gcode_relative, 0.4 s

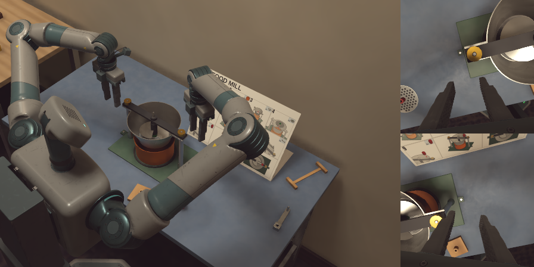R 546 -66 254, 1 1 -100, -24 -97 -1, 47. L 442 291 240, 1 0 -100, 3 -100 0, 47. Base. Camera -331 -862 1498, 51 46 -73, 70 -72 4

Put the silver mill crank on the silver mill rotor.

T1 G91 G1 X9.3 Y-74.6 Z-26.5 A0.1 B-0.1 C40.7 S50.1
T2 G91 G1 X-9.3 Y3.9 Z-6.3 A-0.3 B0.2 C-0.3 S47.2
